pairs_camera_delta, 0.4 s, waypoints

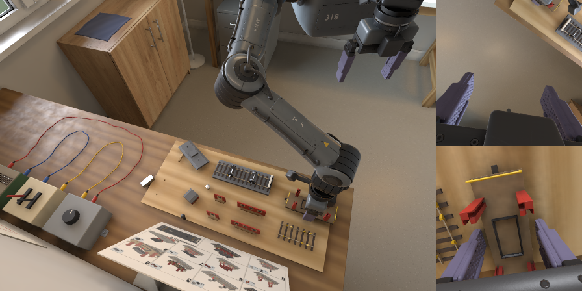R 295 196 779, 9 55 83, 39 -78 48, 68. L 342 -170 572, 9 55 83, -100 5 7, 94. Base. Camera 1611, -9 -55 -83

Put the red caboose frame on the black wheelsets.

R: position x=+0 y=+0 z=+0 rotation rx=+0.0 ry=+0.3 rz=+0.4 grip=-53 | base forward=+0 left=+0 turn_left=+0.0
